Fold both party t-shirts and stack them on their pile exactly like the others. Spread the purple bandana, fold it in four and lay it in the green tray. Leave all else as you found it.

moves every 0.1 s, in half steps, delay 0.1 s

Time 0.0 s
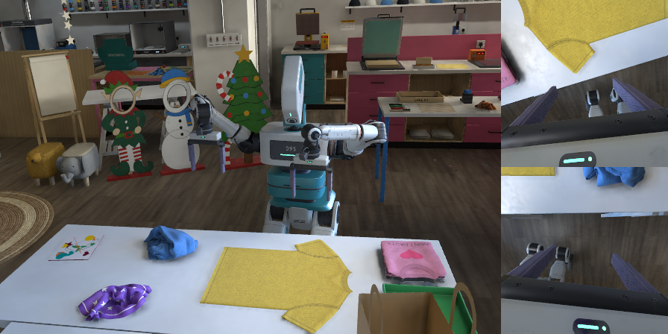C521 R447686722500600500405500531128e433628795 L553698669500600500405500531128e621643699

hold
L508500493
L521498486500498500500
L537496476497496500500
L550496465497496500500
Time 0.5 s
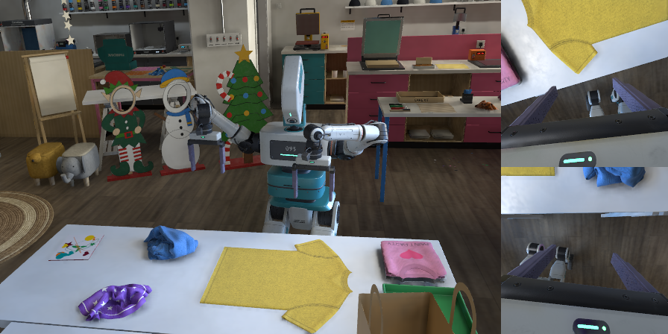C521 R447686722500600500405500531128e433628795 L556698666500600500405500530128e622644699

L562494457497494500500
L569494450497494500500e535506510
L573494448494494501500
L575492450494492501500
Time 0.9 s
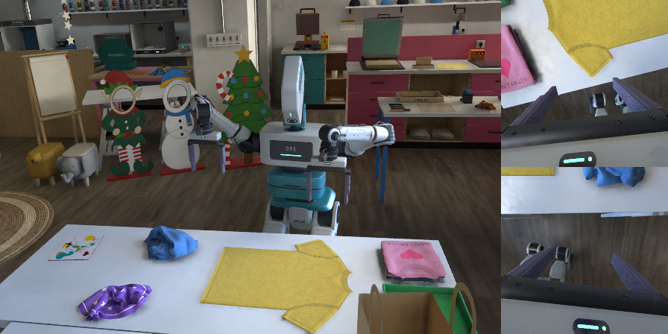C521 R447686722500600500405500531128e433628795 L570697656499600497403500526128e629646700

L575492450497492500500
L575494447496494499500
L573494448496494499500e516506505
L573492448496492499500e512500507
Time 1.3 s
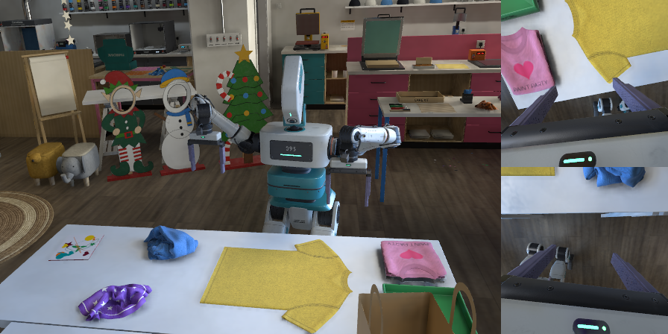C521 R447686722500600500405500531128e433628795 L587695645499600494402500521128e636648702

L573492448496492499500
L573494448496494499500
L573494448494494501500
L573492448494494501500
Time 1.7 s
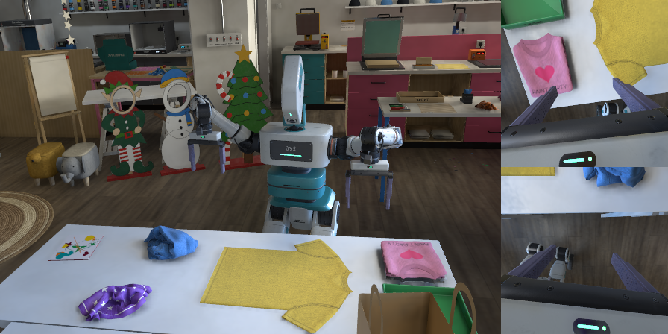C521 R447686722500600500405500531128e433628795 L603694633499600492401500516128e637649702

L575492447496492499500
L573494448496492499500
L563494455496494499500
L548496464496496499500
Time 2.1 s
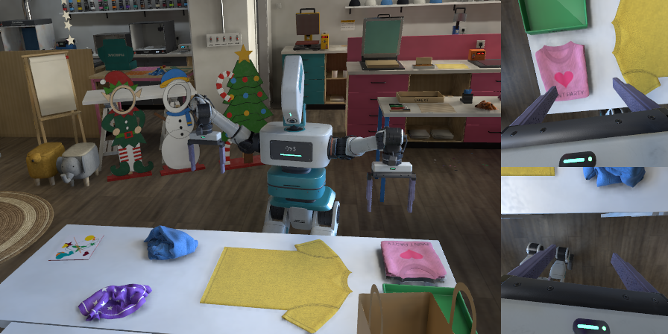C521 R447686722500600500405500531128e433628795 L619692622498599489401499510128e633651699

L536496470496496499500
L528496477e422504477
L515498487e422508480
L505496494e459508491
